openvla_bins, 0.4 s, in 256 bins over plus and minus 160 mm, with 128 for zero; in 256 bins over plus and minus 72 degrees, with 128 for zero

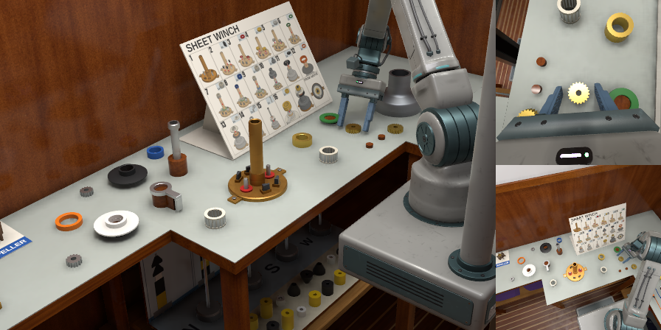R 270 -104 1778, -21 98 6, -87 -22 44, 58. Base. Camera 806, -4 -87 -49

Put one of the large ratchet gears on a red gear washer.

128 128 128 128 128 128 70 128 128 128
